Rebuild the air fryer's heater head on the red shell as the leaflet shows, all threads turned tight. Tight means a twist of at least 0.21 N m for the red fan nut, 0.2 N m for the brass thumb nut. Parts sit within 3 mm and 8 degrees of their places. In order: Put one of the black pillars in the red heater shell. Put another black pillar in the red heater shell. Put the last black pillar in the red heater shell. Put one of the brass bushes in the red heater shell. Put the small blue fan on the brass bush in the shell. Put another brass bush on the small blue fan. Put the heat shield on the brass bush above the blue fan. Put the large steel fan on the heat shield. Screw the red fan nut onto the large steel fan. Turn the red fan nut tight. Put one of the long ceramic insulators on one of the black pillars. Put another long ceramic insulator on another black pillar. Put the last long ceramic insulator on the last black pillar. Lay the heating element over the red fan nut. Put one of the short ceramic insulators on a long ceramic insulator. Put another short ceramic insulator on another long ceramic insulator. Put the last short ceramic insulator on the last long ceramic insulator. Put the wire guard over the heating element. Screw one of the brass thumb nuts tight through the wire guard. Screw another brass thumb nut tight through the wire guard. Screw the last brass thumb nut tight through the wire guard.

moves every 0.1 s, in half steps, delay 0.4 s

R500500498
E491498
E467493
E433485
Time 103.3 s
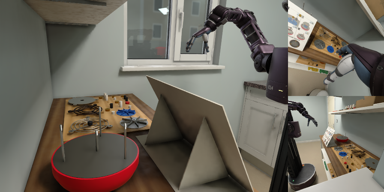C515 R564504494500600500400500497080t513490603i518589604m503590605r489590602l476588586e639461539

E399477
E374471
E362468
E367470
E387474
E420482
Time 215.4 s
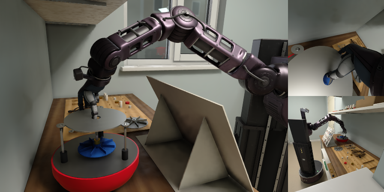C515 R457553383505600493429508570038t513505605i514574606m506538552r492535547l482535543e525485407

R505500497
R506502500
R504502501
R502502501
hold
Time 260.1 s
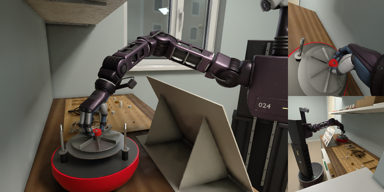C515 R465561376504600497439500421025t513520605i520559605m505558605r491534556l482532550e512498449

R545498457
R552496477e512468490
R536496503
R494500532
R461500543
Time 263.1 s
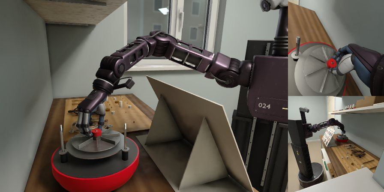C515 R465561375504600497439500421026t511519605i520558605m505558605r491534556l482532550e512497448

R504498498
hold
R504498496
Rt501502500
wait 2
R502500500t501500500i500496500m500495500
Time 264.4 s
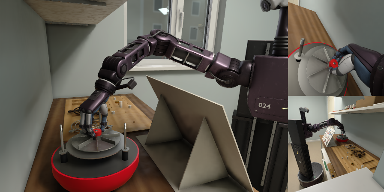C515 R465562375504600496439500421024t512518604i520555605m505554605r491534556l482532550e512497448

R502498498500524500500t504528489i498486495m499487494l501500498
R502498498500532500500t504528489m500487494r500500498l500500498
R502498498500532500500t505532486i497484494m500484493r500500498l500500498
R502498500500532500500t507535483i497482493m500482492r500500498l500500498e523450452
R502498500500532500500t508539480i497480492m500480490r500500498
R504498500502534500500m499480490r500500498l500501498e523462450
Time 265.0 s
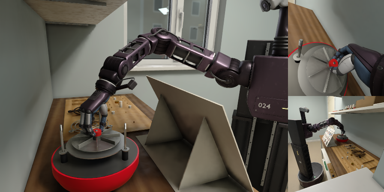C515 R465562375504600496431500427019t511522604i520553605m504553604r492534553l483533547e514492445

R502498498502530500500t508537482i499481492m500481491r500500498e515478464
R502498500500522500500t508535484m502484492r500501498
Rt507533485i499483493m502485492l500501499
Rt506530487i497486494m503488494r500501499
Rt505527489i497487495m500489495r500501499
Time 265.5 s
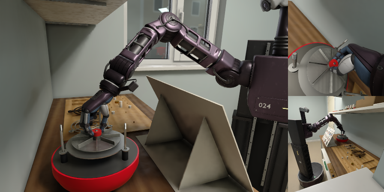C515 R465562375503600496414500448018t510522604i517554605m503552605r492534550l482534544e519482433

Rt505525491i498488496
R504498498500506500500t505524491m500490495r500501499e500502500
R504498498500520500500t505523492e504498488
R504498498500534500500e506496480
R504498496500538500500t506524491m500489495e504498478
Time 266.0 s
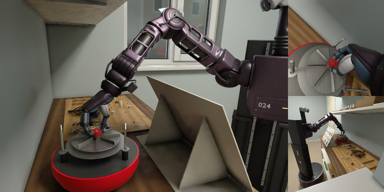C515 R465562375502600495411500455018t511522604i520553605m504552605r492535548l482535543e520481432

R504498498500532500500t507526491i497487495m500488495e500502486
R504498498500518500500t508527490i497486495m500487495
Rt509528489m500486494
hold
hold
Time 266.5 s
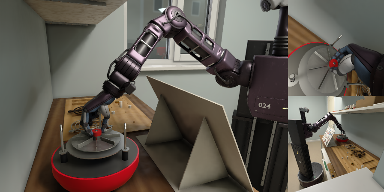C515 R465562375501600495403500476018t509522604i520553605m504553605r492536547l482535543e521480428

R502498498500510500500t509528489e496506500
R504500498500520500500e492512500
R504500498500526500500e490514500
R504498498500524500500e490514500
R504498498500518500500
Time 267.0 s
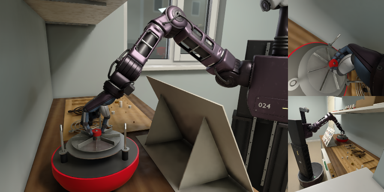C515 R465562375501600495402500480018t510522604i520553605m503553605r492536547l482535543e521481427

hold
hold
Rt510527489m501487494
hold
R502498498500504500500
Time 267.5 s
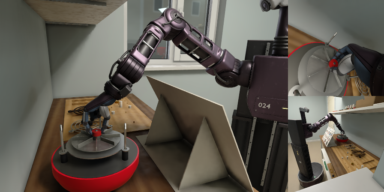C515 R465562375500600495400499496018t510522604i520553605m503553605r492536547l482535543e520482427

R504498498500510500500e494508500
R504498498500516500500e492512500
R502500498500518498500
R504498498500516498500
Rt511528489i498485494
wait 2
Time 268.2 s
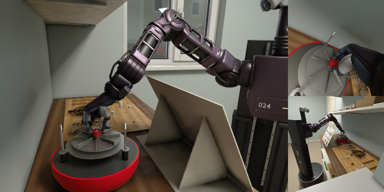C515 R465562375499600495400500504018t510522604i520553605m504553605r492536547l482535543e519484427

Rt506515496i498492497m500493497
Rt499500500i499500500m500499500
Rt500498500i500502500m500502500
Rt501496500i500504500m500504500
Rt502491500i500510500m500510500r500500501l500500501
R502500500t503485500i500517500m500518499r500497503l500500503
Rt502489500i500513500m501514499r500498505l500499503
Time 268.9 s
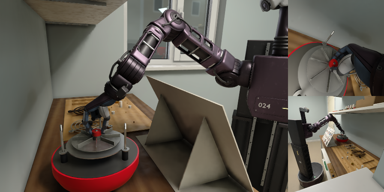C515 R465561375499600495400500508021t509521604i520554605m504554605r492536547l482535543e520484426

Rt502495500m501507500r500499503l501498505
Rm501500500r500500502l501498503
Rr500500502
Rm500499500l500500502e494506508
Rr500500502
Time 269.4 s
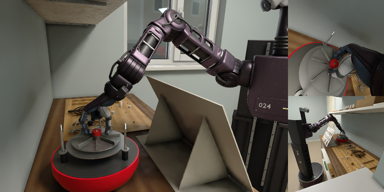C515 R465562375500600495400500508052t512507604i520571605m505572605r492534551l482534546e519484426

Rr500500502e490512514
hold
R502494500r500500501e492512516
R502486500e494508516
R502476500e494506522
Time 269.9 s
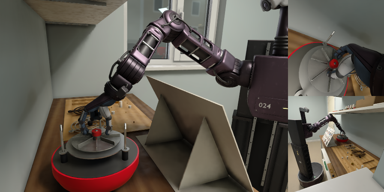C515 R465562375500600495400500508051t513507604i520571605m505571605r492534554l482533550e519485427

R502466500e496500520
R502468500
hold
hold
hold
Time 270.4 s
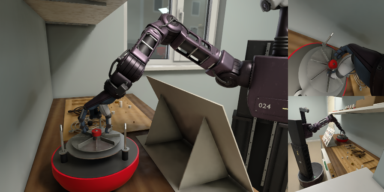C515 R465559375500600495400500508051t513507604i520571605m505571605r492534555l482533550e517486431

R502484502t500504500i500496500m500496500
R502466506t500506500i499497500m500498500
R500446528498500502500t500504500i500496500m500497500
R495440556t500505500m500498500
R491452588498502500500t500500501i500499500m501500500
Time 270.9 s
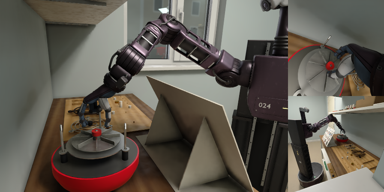C515 R465555375500600495400500508050t513508604i520571605m505570605r492534555l482533550e517486432

R490474610t500499500m500499500
R492494620500502500500
R494506620e516526612
R496516618e523524602
R498522620500502500500e533514592
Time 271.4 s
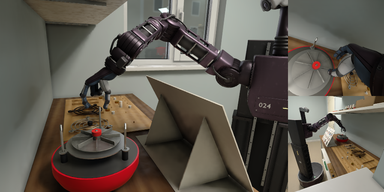C515 R463544390499600494400500509043t513512605i520567605m506568605r492534555l482533550e519484449

R500528618e539506579
R500530620e545496569
R502532618e545494559
R502532618500502500500e545492551
R504534616
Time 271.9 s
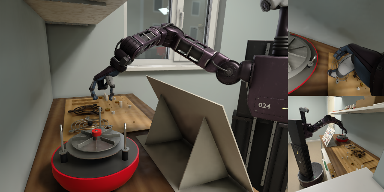C515 R461548419499600492400500510043t513511604i520567605m505567605r492534555l482533550e525488473

R504534618
R504536616
R504536616500502500500
R504536616
R504532616
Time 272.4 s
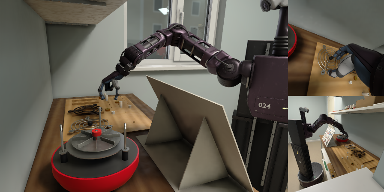C515 R462557448499600492401500510043t513511604i520567605m505567605r492534555l482533550e537487486

R504532616
R504530614500502500500
R504530616
R502528616
R502526618
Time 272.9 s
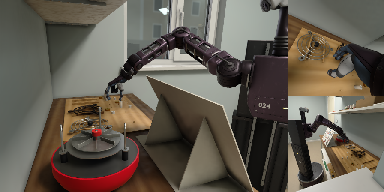C515 R462565477499600491401500511043t513511604i520567605m505567605r492534555l482533550e544491495

R500524616502502502500
R500522616
R498520612500502500500
R499520592
R499516566
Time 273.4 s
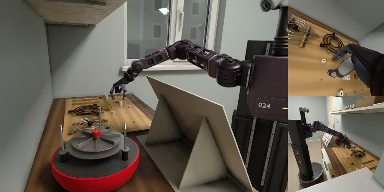C515 R463572506499599490401500513043t513511604i520567605m505567605r492534555l482533550e550508506

R501510536
R500502512
hold
hold
hold
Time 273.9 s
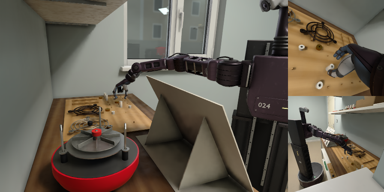C515 R462577526499599489401500513043t513511604i520567605m505567605r492534555l482533550e548522507

hold
hold
R500498494
hold
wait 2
R502510496t500505500i500495500m500495500
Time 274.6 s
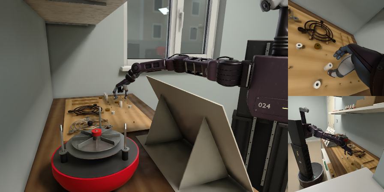C515 R462577527499599490401500513043t513511604i520567605m505567605r492534555l482533550e548522507

R504522498
R504532498t500505500i500495500m500495500
R502532498t500504500i500495500m500495500
R502526496t500504500i500495500m500495500
R502518496t500504500i500495500m500495500
Rt500504500i500495500m500495500
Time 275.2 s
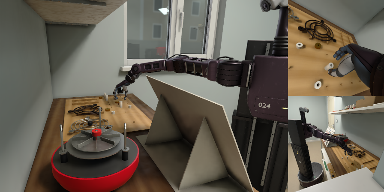C515 R462580527499599490401500513035t513515604i520563605m505563605r492534555l482533550e548525507

R502502498t500504500i500495500m500495500
Rt500504500i500495500m500495500
Rt500504500i500495500m500495500
Rt500504500i500495500m500495500
Rt500504500i500495500m500495500
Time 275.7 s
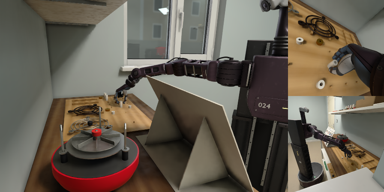C515 R462585526499599490401500513022t513521604i520555605m505555605r492534555l482533550e547527507

Rt499500500i500499500m500497500
Rt500506498i499497498m500498498
Rt501512496i499495497m500496497r500500498l500500498
R502492496t501514496i499494498m500495497
R502482496t501510497m500496498r500500497l501500498
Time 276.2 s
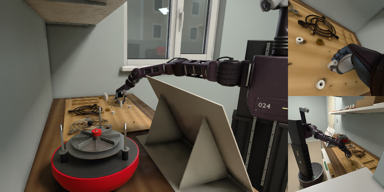C515 R462585527499599490401500513012t513524605i520550606m505549606r492534555l482533550e547527506

R502466490l501500498
R502452480m500495498r500500498
R499444454500498502500t501510497r500500498l500500498
R497444422500496502500r500500498l500500498e510436500
R494446394500496500500r500500498
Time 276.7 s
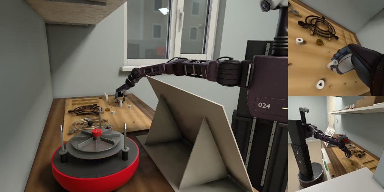C515 R462583526499599490401500513010t513526604i520549605m505549605r492534552l482533548e548525507

R494452382500496500500t501512496i498493497m499494497r500500498l500500498
R494458378t501513496m499493497r500501498
R492460378498496500500l500501499
R490462376l500501499
R490464376r499501499
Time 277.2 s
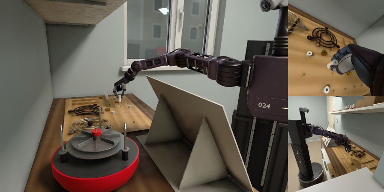C515 R461571511499600490401500511010t513526604i520549605m505549605r492533550l482533545e550509506

R490466376500498500500
R488464376
R488466378498496500500e461466451
R488468378e461474451
R488470376e459486451
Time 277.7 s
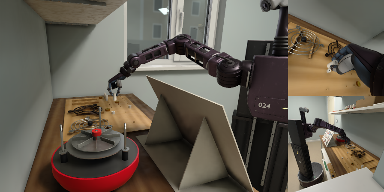C515 R458560479499600490400500509010t513526604i520549605m505548605r491535547l482534543e544493496

R486472376500498500500e457496453
R486472376
R486472376500496500500
R486472376
R486474376498496502500
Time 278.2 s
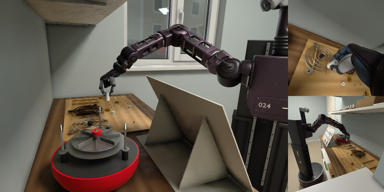C515 R455553449499599490400500507010t513526604i520549605m505548605r491535547l482534543e534487484

R486474376e453514431
R486474374498496502500e457506417
R486476374e463498405
R488478374498496500500e471492396
R488478374498496500500e480488388
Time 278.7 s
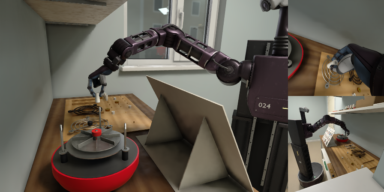C515 R451547422499600490400500505010t513526604i520549605m505548605r491535547l482534543e523490470

R490478374498494502500e486492382
R490482372498494502500e494500378
R492484372498494502500
R494490386498492502500
R497496410
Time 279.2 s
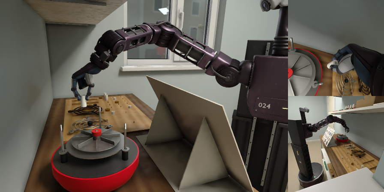C515 R448542393500600490400500503010t513526604i520549605m505548605r491535547l482534543e516488444

R499498446
R502498476500498500500t500513496i499493498r500501499l500501499
hold
hold
R502496500498500502500
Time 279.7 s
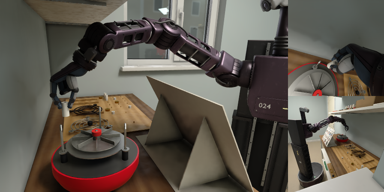C515 R446541366500599490400500498010t513526604i520549605m505548605r491535547l482534543e516492420

hold
hold
R504498502
hold
R506500494502500500500
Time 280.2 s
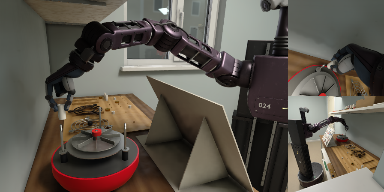C515 R445541364500599490400500497009t513526604i520549605m505548605r491536546l482535542e516492419

R508504482504500502500
R510510478
R506512482504500504500
R502512494502500502500
R498510500
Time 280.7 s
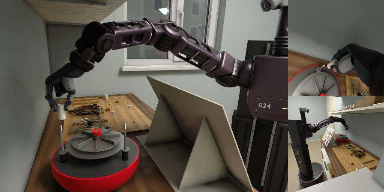C515 R446541364500600490400500497009t513526604i520549605m505548605r491536546l482535542e517493418

R500514502
R502518502
R506534502
R504552502
R504566500
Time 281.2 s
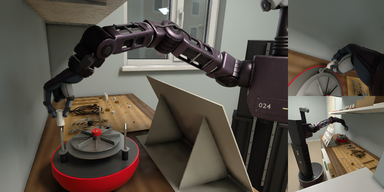C515 R446544361499600492400498497009t513526604i520549605m505548605r491536546l482535542e517494415

R502572502
R502558502
R502538502
R504518502
hold
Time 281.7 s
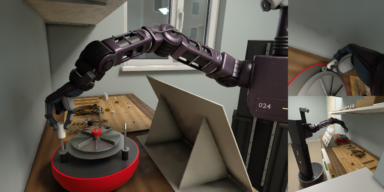C515 R446558361499600492400498497009t513526604i520549605m505548605r491536546l482535542e515499414

hold
Rt500512496m500494497
R502500502t500506499i499497499m500497499
Rt500499500i500501500m500501500
R502498502t500498500i500502500m500503500
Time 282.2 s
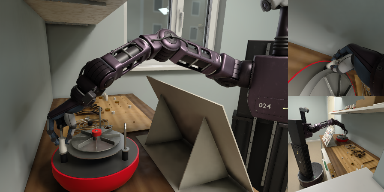C515 R446562361498600492400498497010t513526604i520549605m505548605r491536546l482535542e514501414

R502496502t500496500i500504500m500505500
R502486506t500489500i501513500m500514500r500500501l500499502
R502474512500498500500t500485500i500517500m500516501r500499505
R498462530500488500500t500490500i500512500m500512500r500499504l501498505
R493458552500478500500t500496500r500500504l500499503
R485470582498470500500r500499504
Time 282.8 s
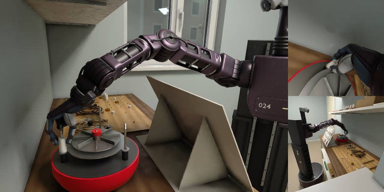C515 R446562361499600492400499497021t513521604i520555605m505555605r491536547l482535543e514500414

R481490602498464498500m501501500r500499504l500500501
R482512612498460498500l501500501
R486526612500458498500r500500502l501500501
R494542606500458498500l500500501
R499554600500458498500l500500501
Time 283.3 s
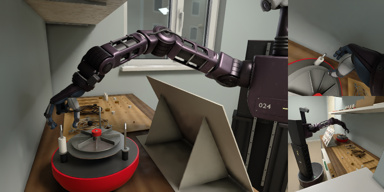C515 R443555376501600492402499479043t513511604i520567605m505567605r492534554l481533547e512498433

R503568588500458500500l500500501
R505576576500460500500l500500501
R505566552500468500500
R502548530500478500500
R502524512500488500500l501500501
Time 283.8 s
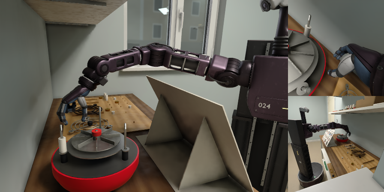C515 R441566401505600492416500446043t513511604i520567605m506567605r492534556l482533549e510514459

hold
hold
R504498500
hold
hold
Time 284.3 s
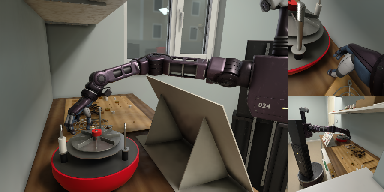C515 R441577408507599492426500433043t513511604i520567605m506567605r492534556l482533550e510520462

hold
R506498502
R508500502
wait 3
B499498496
B494490484
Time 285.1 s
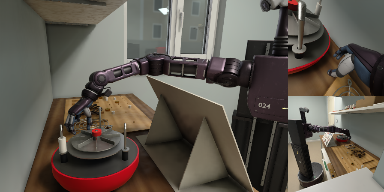C515 R441577409507599492426500433043t513511604i520567605m506567605r492534556l482533550e511521463

B486479466
B478468449
B473462438
B471459435
B474463440
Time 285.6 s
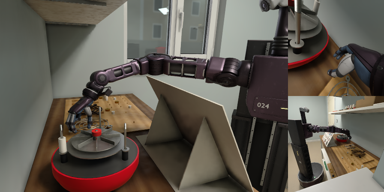C515 R439577419506600493423500436043t513511604i520567605m506567605r492534556l482533550e510521472

B479471452
B487482470
B494491486
B497489485
B494478469
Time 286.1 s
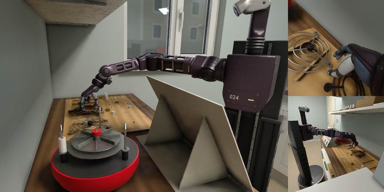C515 R430578481505599490412500453043t513511604i520567605m506567605r492534556l482533550e511521516

B488464450
B484456438
R502500510 B483453435
B484457441
B488465452
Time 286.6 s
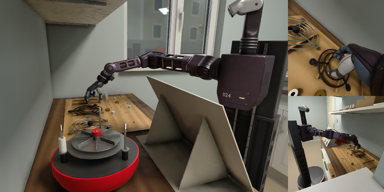C515 R429577507504600491407500462043t513511604i520567605m506567605r492534556l482533550e512521535

B492479470
hold
hold
hold
hold
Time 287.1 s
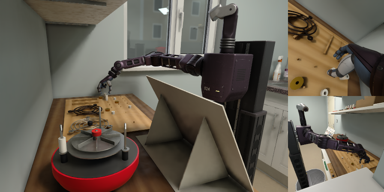C515 R432577562502599489402500480043t513511604i520567605m506567605r492534556l482533550e519521573

hold
hold
hold
hold
R503510498t500505500i500495500m500495500
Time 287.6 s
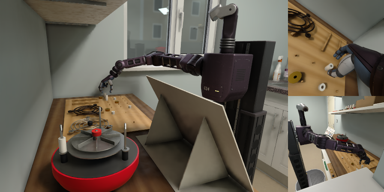C515 R432577561502599490402500480043t513511604i520567605m506567605r492534556l482533550e520521572

R502524499
R502532499t500505500i500494500m500495500
R501530497t500504500i500494500m500495500
R503524498t500504500i500494500m500495500
R503518498t500504500i500494500m500495500
